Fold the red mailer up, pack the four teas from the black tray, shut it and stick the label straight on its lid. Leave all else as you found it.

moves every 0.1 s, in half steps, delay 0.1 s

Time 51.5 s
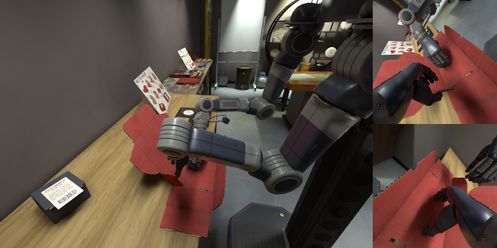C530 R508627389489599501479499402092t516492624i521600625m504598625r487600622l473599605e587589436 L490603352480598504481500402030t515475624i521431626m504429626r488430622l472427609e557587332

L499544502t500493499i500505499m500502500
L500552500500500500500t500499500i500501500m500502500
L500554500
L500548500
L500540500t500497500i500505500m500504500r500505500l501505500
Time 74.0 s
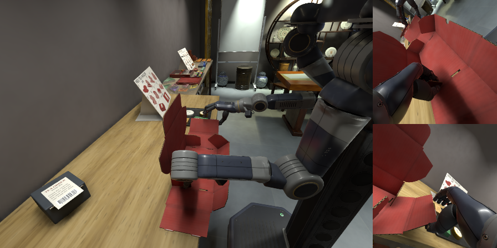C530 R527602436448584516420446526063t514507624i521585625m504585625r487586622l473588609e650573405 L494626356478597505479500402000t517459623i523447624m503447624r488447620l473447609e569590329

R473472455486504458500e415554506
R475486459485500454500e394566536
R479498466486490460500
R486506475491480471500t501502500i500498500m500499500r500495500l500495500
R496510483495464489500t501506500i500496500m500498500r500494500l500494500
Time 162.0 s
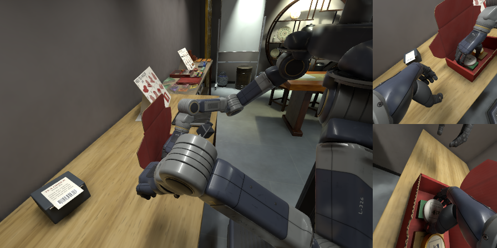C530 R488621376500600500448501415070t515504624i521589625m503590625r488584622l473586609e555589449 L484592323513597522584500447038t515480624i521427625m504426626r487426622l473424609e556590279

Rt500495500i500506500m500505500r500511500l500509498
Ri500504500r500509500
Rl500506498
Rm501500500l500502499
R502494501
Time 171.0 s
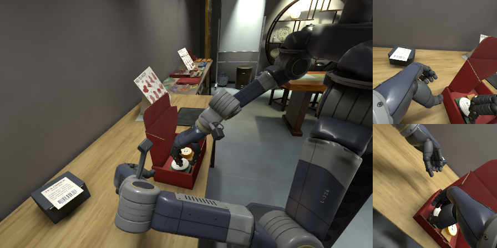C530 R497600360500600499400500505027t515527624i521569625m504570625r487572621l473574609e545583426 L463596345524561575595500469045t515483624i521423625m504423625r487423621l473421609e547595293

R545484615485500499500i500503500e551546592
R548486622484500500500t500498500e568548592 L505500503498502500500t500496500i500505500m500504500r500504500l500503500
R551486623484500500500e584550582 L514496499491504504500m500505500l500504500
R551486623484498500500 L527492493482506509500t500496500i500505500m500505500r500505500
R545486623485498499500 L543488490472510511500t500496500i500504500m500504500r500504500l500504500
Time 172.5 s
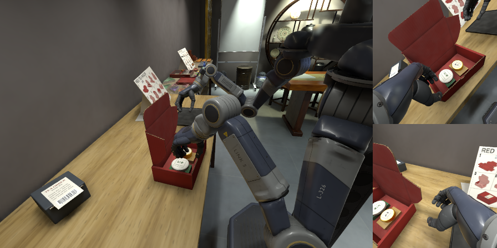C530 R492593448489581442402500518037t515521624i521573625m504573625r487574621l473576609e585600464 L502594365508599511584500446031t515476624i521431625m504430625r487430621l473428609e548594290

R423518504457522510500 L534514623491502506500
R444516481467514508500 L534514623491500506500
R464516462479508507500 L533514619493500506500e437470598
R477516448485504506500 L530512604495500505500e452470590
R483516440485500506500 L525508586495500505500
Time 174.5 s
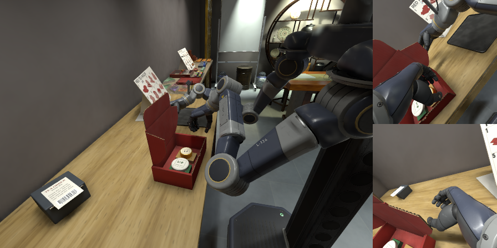C530 R472599434473550418405500531037t515521624i521573625m504573625r487574621l473576609e582604454 L513600411500600500584500446031t515476624i521431625m504430625r487430621l473428609e524585327

L500542502
L500536502500498500500
L502530500e508508490
R506498499t500498500i500502500m500502500r500502500l500502500 L502526500
R518500498500498500500 L502526500
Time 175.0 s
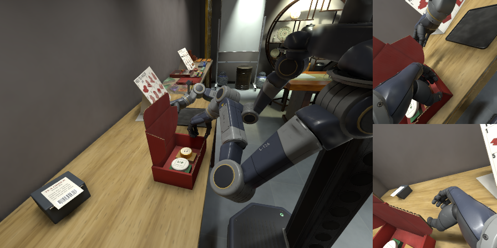C530 R473599434473550418405500531038t515520624i521574625m504574625r487574621l473577609e582604453 L513609411500600500585501447031t515476624i521431625m503431625r487430621l473428609e527588325

R533500498500496500500 Lt501497500
R542500494t501498500 Lt501492499i500503500m501501500
R544500485 Lt502487498i500506499m501503500
R539500474 Lt502484497i500506499
R535498465t501497501 L501524498t502486497
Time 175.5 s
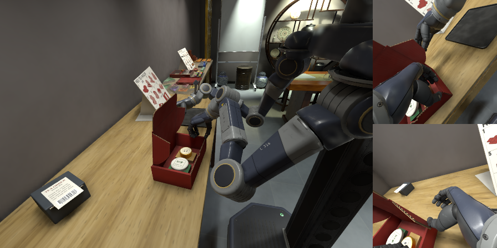C530 R482599432474551418405500530039t515521624i521575625m504575625r487576621l473578609e588607450 L513609412500600500585500447028t514475624i521433625m504431624r487430621l473428609e527588325

R524494457t501495501 Lt502488498i499503499
R513488453t501496501r500498500l500498500 Lt502491499i499501500
R503478454t502496501i500498500m500498500 Lt502493499i499500500m500501500
R494470458t502501501i500496500m500496500r500497500l500496500 Lt502495500i500499500m500500501
R487464464i500495500m500495500r500496500l500495500 Lt502497500
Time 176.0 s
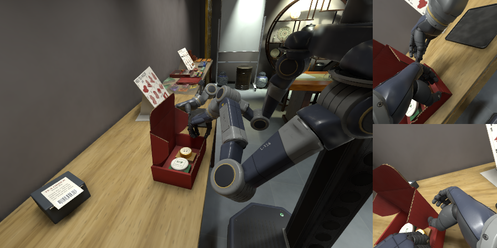C530 R486595421475551418404500529036t513522624i521573625m504573625r487574621l473575609e591609446 L513609412500600500585500447026t513474624i521434625m503432624r487430621l473428609e527588325

R484462467t502504500i500498500m500499500r500494500l500494500e474488521 Lt502498500i500498500
R481464472t503515497i500493499m500497499 Lt502499500m501499500
R478468477t504528491i499487497m500494498 Lt502498500
R476476479t504521493i499490497m500495498r500497499 Lt502495500i500501500m500499500
R477482483t503515495i500487497m500494499r500497499l500496500 Lt502491499i500503499m500501500
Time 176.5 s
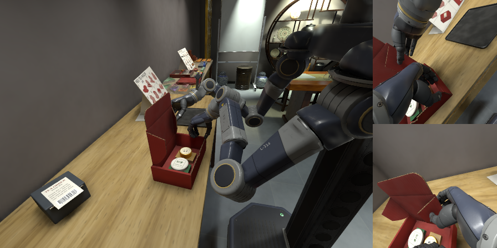C530 R482587414475551418404500529014t514538621i520566624m504567624r487568621l473570609e585607449 L513609411500600500585500447028t514474623i521432625m504432624r487430621l473428609e527588325

R485490491t502507498i500488496m500495499l500495500 Lt502487498i500506499m500502500
Rt501506499i500490497m500496500 Lr500506500l500506500
Rt502509498i500490497m500496500r500499500l500497500 Lt501490498i499504499
Rt502511496i500489497m500496500l500497500 Lt501493499i499502499
Rt502514495i500487496m500495499r500499500l500497500 Lt501495500i499501500m501500501
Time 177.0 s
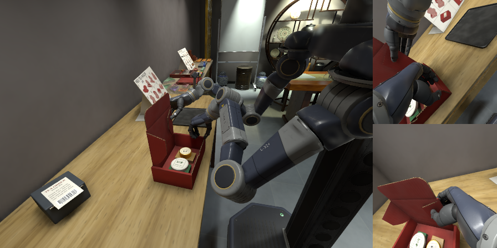C530 R479585412475551418404500529003t514543620i521560624m504561624r487565620l473564609e581605450 L513609411500600500585500447023t514472623i521433625m503433624r487435621l473433609e527588325

Rt502515494i499485495m501494498r500498500l500497500 Lt501497500i499500500
Rt503517493i499485494m501494498 Lt501498500
Rt503518492i499483493m500493497l500498500 Lt501500500i500499500m501499500
Rt503520491m500492497r500498500l500498500 Lt501500501m501498501
Ri500482493 Lt501501501
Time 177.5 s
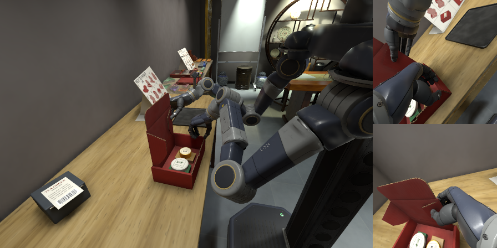C530 R479585413475550418404500530002t514543621i520559624m504560624r487563620l473560609e581605450 L513609411500600500585500447024t515472623i521433625m503433624r487436621l473433609e527588325

R500500498t503522489i500481492m501491496r500498500 L502516500t500500501
L500500500
Rt503524489i498481492m500490496r500498500l500498499 L498478500t500501501
L494446499500498502500t500506501i499496501m501494501r500495501l499495501
Rt501518493i497485494m500492497l500499500 L490420494500496502500t500514501i500488501m500488500r500487501l500488501
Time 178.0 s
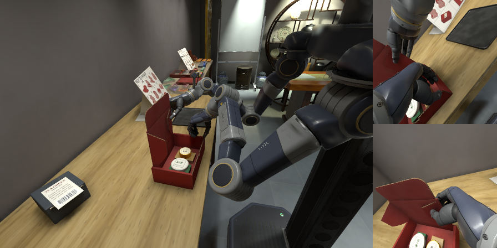C530 R479585412475550417404500529001t515542622i523558625m504559624r487561621l473559609e581605450 L512606411500600500585499447026t515472624i521432625m504431625r487436621l473433610e526588326

Rt501514494i497486494m501493496 L475408483500492500500t500519500i500484500m500484500r501481500l499481500e465450515
Rl501500500 L458404471500488500500t500515500i500487500m500488500r501487500l501486499e463444507
Rt501516493i499485494m500492496r501498500l501499500 L444398464500484500500r500490499e464440503
Rt501515494i499486495 L441394461500484500500l500496499e464434503
L439390459500482500500e462422497
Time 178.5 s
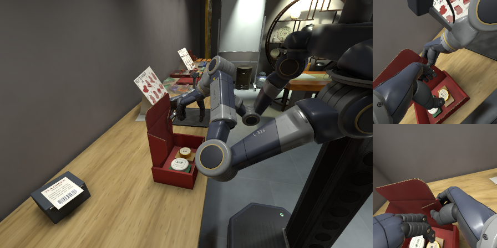C530 R479585412475550417404500529002t514542622i521558625m504559624r488560621l473559609e582605450 L501580405500600500590500457063t515492624i521414626m504414626r488415622l473414610e517575329

Rt501517493i499486494r500498499 L439392459500482500500r500499500e460396479
Rt502520491i500484493m501491496r500497499 L435398462500484500500e463372460
Rt502524489i500482492m501490495l501499499 L431410470500484500500e476376454
Rt503525488 L421436488e490414478
Rt502522489i498484492m500491495 L411464507500496502500m500499500e497452503
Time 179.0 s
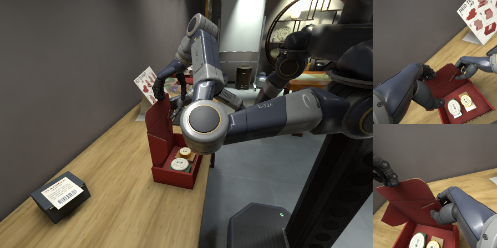C530 R479585412475551418404500529001t514542622i522558625m504558624r488559621l473559609e581605451 L483553396500600500596499471063t515493624i521414626m504414626r487413621l472411609e508546322

Rt500514494i498488495m500493496r500498499l501501500 L404488521
L406502527
Rt501518493i499485494m500492496 L431522523
Rt501517493i499487494l499501500 L460540514500500502500
Rt501518492i499486494 L484548504
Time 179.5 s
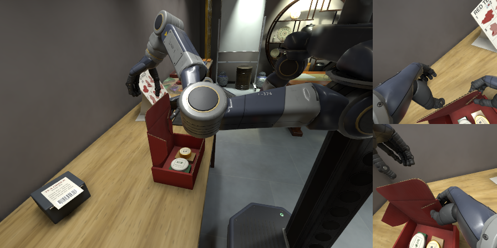C530 R479585412475550417404500529002t514541622i521558625m504558624r488559621l474560609e581606451 L460553401501600500596499472064t515493624i521414626m504414626r487413621l472411609e508538327

Rt502521490i500484493m501491495 L500542500
R506502499t502524488i500482492m501490494r500497499 L516524496
R510502498 L525506494
R509502496t501520491i498484493m501490495 L531498490e500500484
R509502496t502523488i497483492m501489494 L533496490
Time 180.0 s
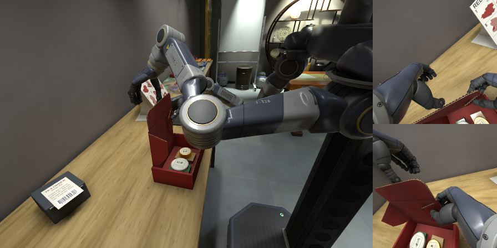C530 R480585412475550417404500529001t514542622i523557625m504559624r488560621l473560609e582606450 L462560401500600500596500472064t515493624i521414626m504414626r487413621l472411609e508545326

R509502496 L531498490
R509504496500498500500 L529502491
R509504496t503524489i499484493 L531504490
R509504496 L531504490t500502500
R509506496 L531506490
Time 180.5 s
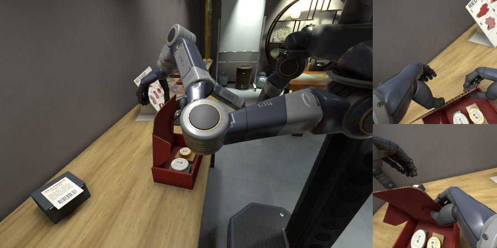C530 R482585411475550417404499528002t513540622i520556624m505558623r488560621l472561609e584607449 L470561398500600500596500472062t515491624i521414626m504414626r487413621l472411609e508546322

R507506496 L531506490
R507506494t504527487i500487494 L529510491t500505500
R505506495500500498500 L527512491
R503506495i500489495m500491495 L527516491t499507500
Rt505528487i499490495 L527518491t500508500
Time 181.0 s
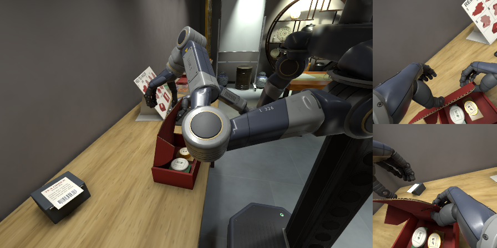C530 R484586411476550417404499528002t512538623i521553623m505557623r488561621l473561609e585607448 L477563396500600500596500472060t515489625i521414626m504414626r487413621l472411609e508548320

Ri499492496 L527522491
R496502501t507530486i499493497 L525524492t500510500
Ri500496499r501494498 L523526492e503510489
Rt510532485i500498500m500492496 L521528493499500496500t500505500i500502500m500502500r500502500l500502500
Rr500493497 L515532494494500485500t500498500i500501500m500501500
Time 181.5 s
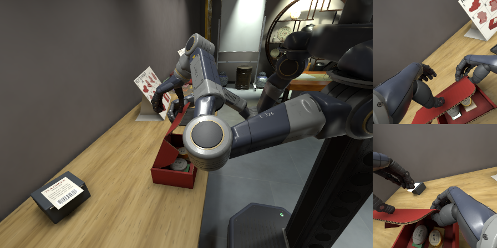C530 R485587410476551417404499527002t509536624i521550622m504557623r488562622l473564609e586608448 L483568394500600500596500472061t516490625i521414626m504414626r487413621l472411609e509552317

Rt511532485 L508534498491500473500t500489499i500504500m500503499r500502500
L500534500489500462500t500483498i500508500m500505499
Rt512532485r501493497l500496499 L498538500485502454500t499500500i500502500m500504500r500504500l500504500e496488526
L497538503486502458500t499501500i500501499e495474520
L496534501490500469500i500503499m500503500r500504500l500503500e497480511
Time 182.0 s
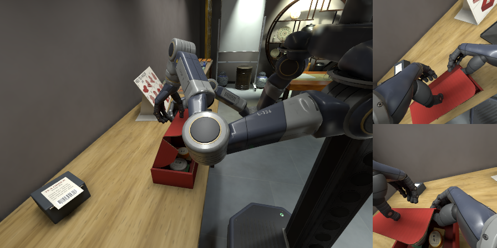C530 R484586410476550417404499527003t510537624i521551623m504557623r488562621l473564609e586608448 L485575394532594490590467473048t516482624i521419626m504419625r487417621l473416609e509552321

Ri500498499r500494497l499497500 L500528498500500502500t500498500i500503500m500501500r500504500l500503500e501502487
Rt512532485 L501522498509500529500t500489499i500506500m500502500l500503500e506520464
L503514497509500527500t501486499i500505500r500505500l500505500e505516470
Rt513531485r500494498l499495499 Lt500493500i500501500m500499500
Rm501490495 Lt499505501i500497500m500501500r500499500l500499500
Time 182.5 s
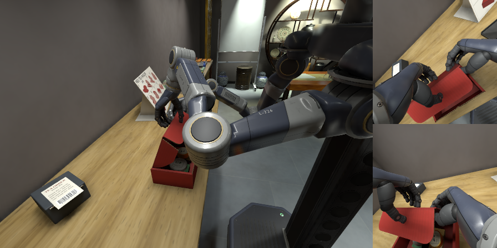C530 R484586410476550417404499527002t510538623i521552623m504558623r487563621l472565610e586607448 L485580394527596492592472473039t516478624i521426625m504421625r488424621l473422609e509551318

Lt499507501r500498500l500498500
Rr501493497 Lt499507500
Rl498495499 Lt500503500
hold
Rt512530485r500494498 Lt500499500
